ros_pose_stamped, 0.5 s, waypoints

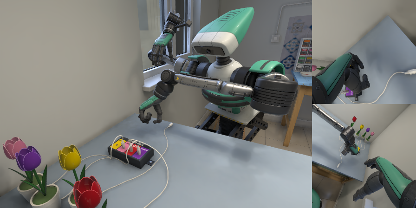R 366 -163 296, 0 0 -100, 96 29 0, 96, tips 15 -12 123, 21 106 124, 4 106 125, -13 107 122, -28 104 102. L 561 -11 65, 10 21 -97, -64 76 10, 10, tips 17 -29 106, 17 -65 108, 7 -44 74, -10 -40 66, -21 -39 60. Base. Camera 862 532 420, -48 -79 -38, -84 54 -6
right_pose: {position: {x: 0.3657, y: -0.1627, z: 0.2962}, orientation: {x: -0.595, y: -0.803, z: 0.000, w: 0.000}}
right_gripper: {position: 0.0960}
right_thumb: {thumb_x: 0.0149, thumb_y: -0.0120, thumb_z: 0.1231}
right_index: {index_x: 0.0211, index_y: 0.1056, index_z: 0.1242}
right_middle: {middle_x: 0.0039, middle_y: 0.1063, middle_z: 0.1253}
right_ring: {ring_x: -0.0126, ring_y: 0.1067, ring_z: 0.1216}
right_little: {little_x: -0.0281, little_y: 0.1044, little_z: 0.1022}
left_pose: {position: {x: 0.5609, y: -0.0107, z: 0.0655}, orientation: {x: -0.334, y: 0.935, z: 0.083, w: 0.083}}
left_gripper: {position: 0.0101}
left_thumb: {thumb_x: 0.0170, thumb_y: -0.0291, thumb_z: 0.1063}
left_index: {index_x: 0.0174, index_y: -0.0646, index_z: 0.1082}
left_middle: {middle_x: 0.0066, middle_y: -0.0438, middle_z: 0.0739}
left_ring: {ring_x: -0.0098, ring_y: -0.0400, ring_z: 0.0663}
left_little: {little_x: -0.0210, little_y: -0.0387, little_z: 0.0599}
base: {forward: 0.0000, left: 0.0000, turn_left: 0.000}

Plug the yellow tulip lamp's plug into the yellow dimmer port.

right_pose: {position: {x: 0.3656, y: -0.1629, z: 0.2960}, orientation: {x: -0.596, y: -0.803, z: 0.001, w: 0.000}}
left_pose: {position: {x: 0.4686, y: -0.0116, z: 0.0470}, orientation: {x: -0.242, y: 0.955, z: -0.025, w: -0.172}}
left_gripper: {position: 0.0105}
left_thumb: {thumb_x: 0.0170, thumb_y: -0.0294, thumb_z: 0.1067}
left_index: {index_x: 0.0174, index_y: -0.0645, index_z: 0.1082}
left_middle: {middle_x: 0.0066, middle_y: -0.0439, middle_z: 0.0741}
left_ring: {ring_x: -0.0098, ring_y: -0.0398, ring_z: 0.0661}
left_little: {little_x: -0.0208, little_y: -0.0386, little_z: 0.0600}
base: {forward: -0.0001, left: -0.0001, turn_left: 0.000}
